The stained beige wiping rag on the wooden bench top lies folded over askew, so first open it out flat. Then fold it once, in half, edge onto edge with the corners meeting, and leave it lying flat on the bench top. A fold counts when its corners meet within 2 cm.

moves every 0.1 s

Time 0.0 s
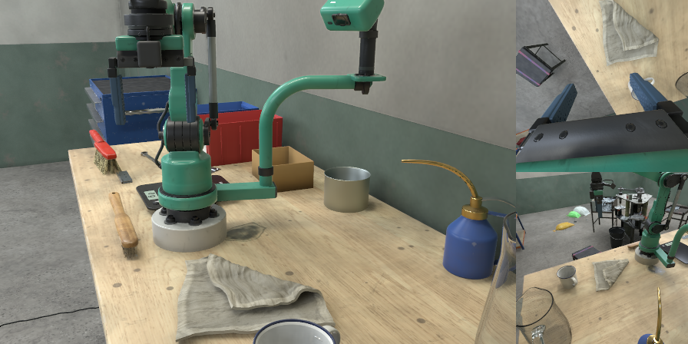C517 R468531400500600500599500513076

R500500500500500500494
R504506500500497500500
R510515501500491500487
R517526502500486500500
R523536502500483500494
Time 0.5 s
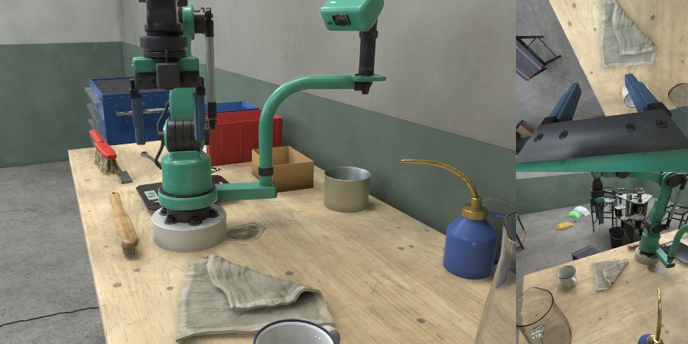C517 R473539401500600500596500527057

R526544502500480500500
R527550502500478500494
R525554502500478500500
R523556502500478499493
R519553502501478499500
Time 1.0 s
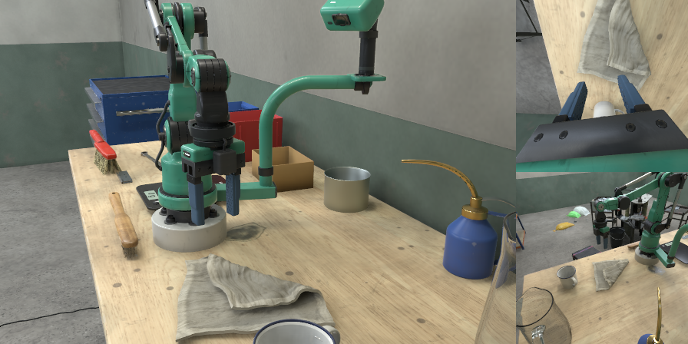C517 R486567402500600500578500563044

R515548501500480500494
R511540501500482500500
R508529501500485500500
R504517501500490500500
hold
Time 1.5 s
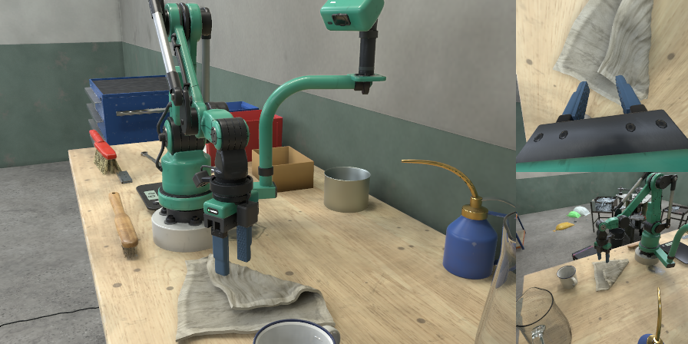C517 R491583403500600500559500581038

R500501500500499500500
hold
hold
R500505499
R500512498
R500520498
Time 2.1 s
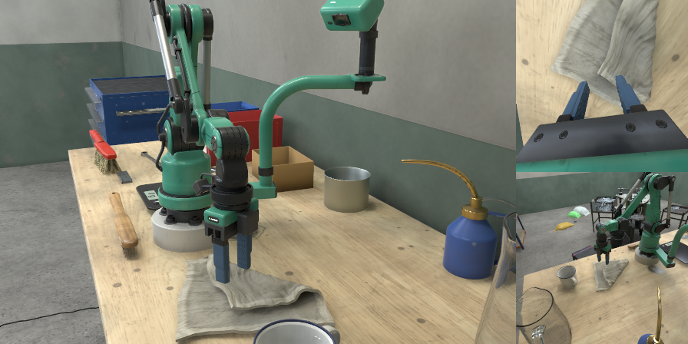C517 R491587402500600500558500581038

R500525499
R500525499
R501521499
R501516499
R500512500500500500491
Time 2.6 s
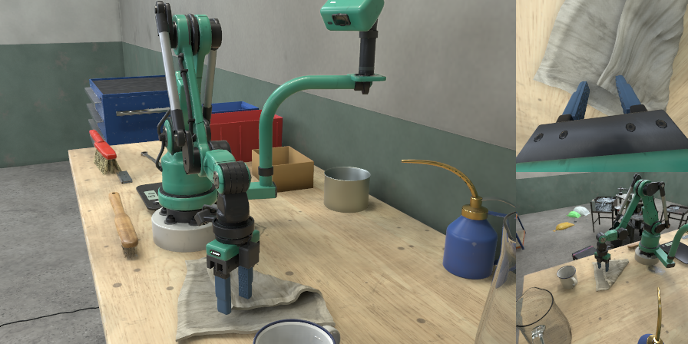C517 R491598402500600500558500581038

R500507501
R502503503500500500481
R503501504
R503500505500500500491
R504500505
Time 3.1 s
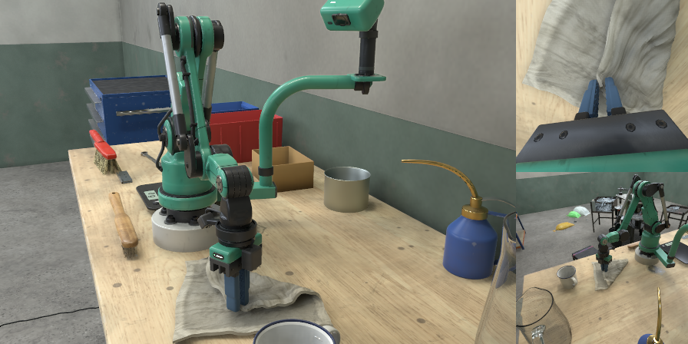C517 R492599403500600500558500581010

R504500505500500500495
R503500504500500500495
R502500503
R502500502
hold
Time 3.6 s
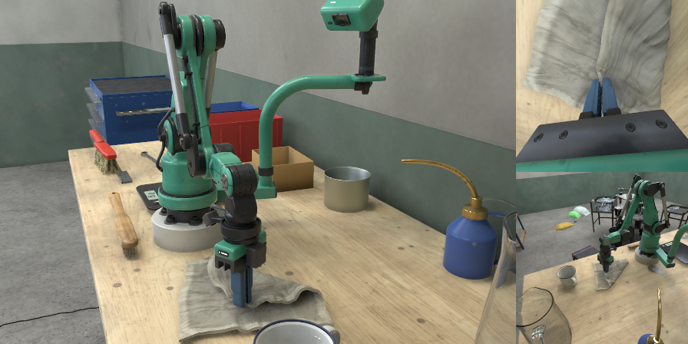C517 R494599405500600500558500581003

hold
R500498500
R501491502
R503484506
R508480513
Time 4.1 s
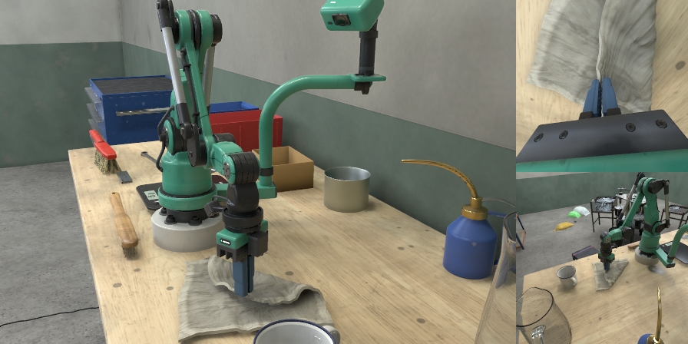C517 R495595407500600500558500581003

R513480521
R517486529
R520495534
R521502535
R521507535
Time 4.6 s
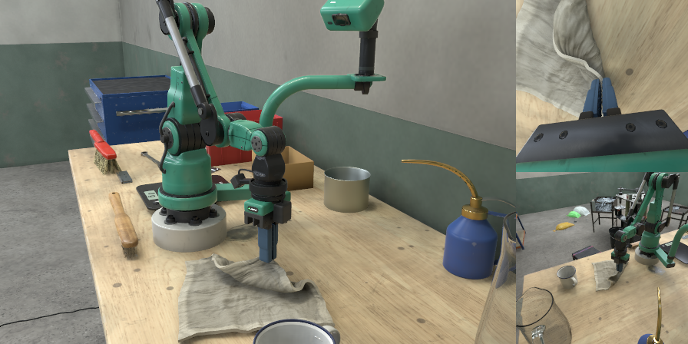C517 R505591423500600499558501581003

R521510535
R522511534
R522511531
R521509526
R518507520
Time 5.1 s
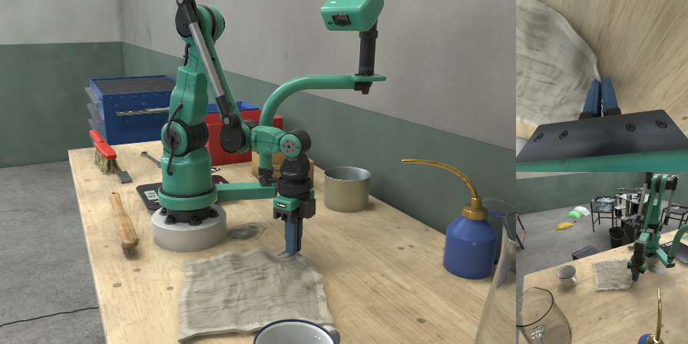C517 R516596440500600499558501581003

R513505514
R507502507
hold
R500500500
hold
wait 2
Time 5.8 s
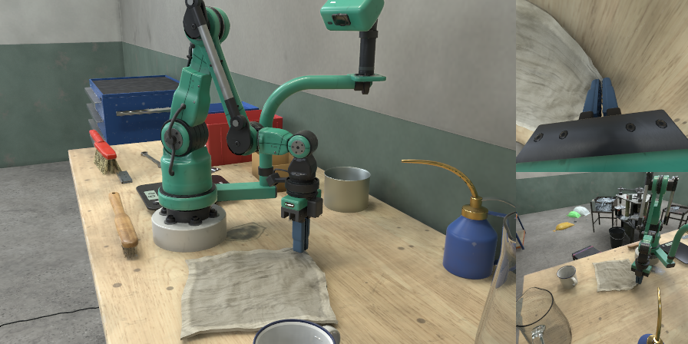C517 R518597442500600500558500581003

R500500500500500500513
hold
hold
hold
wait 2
R501500501500500500520
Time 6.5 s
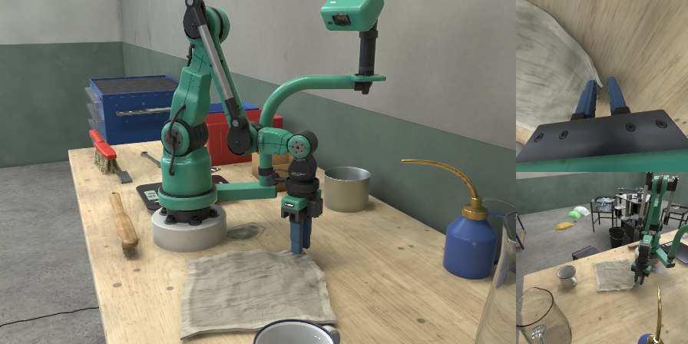C517 R518597442500600500558500581016

R503500504
R505497507
R505487506
R499477500
R488472488501504500500
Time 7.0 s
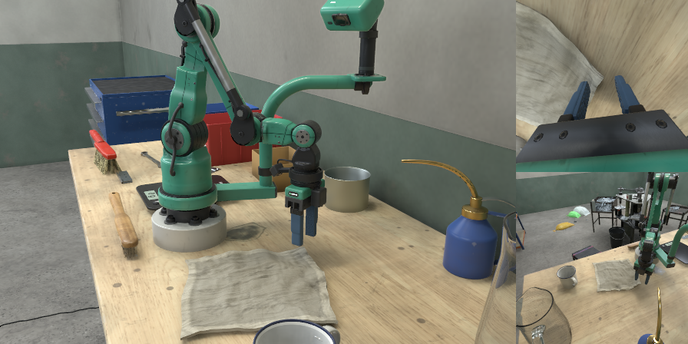C517 R520591444500600500558500581036

R477472475500509500500
R470478466500513500500
R466484462500516500500
R465489461500518500500
R464492458499520500500
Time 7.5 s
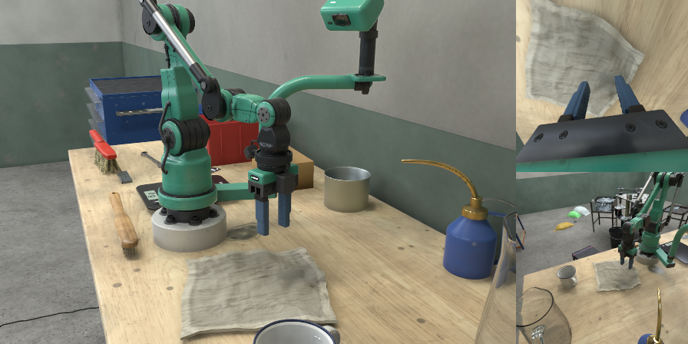C517 R504580427500600501577499564036

R464495459499520500500
R463497458500521501500
R464499458500521501500
R464500458499521500500
R466502460499520500500
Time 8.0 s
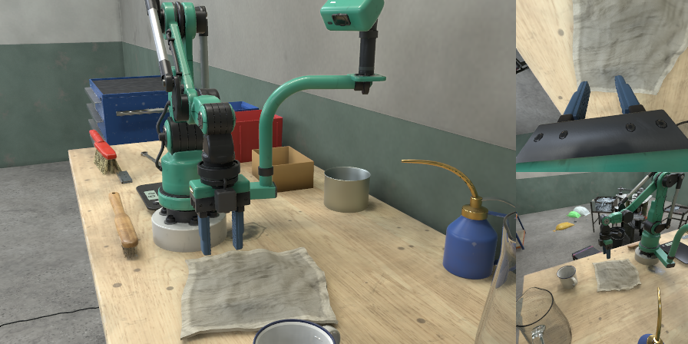C517 R485579405501600501595499531036

R470504465500517501500
R476504473500515501500
R484504481499512501500
R492502490
hold
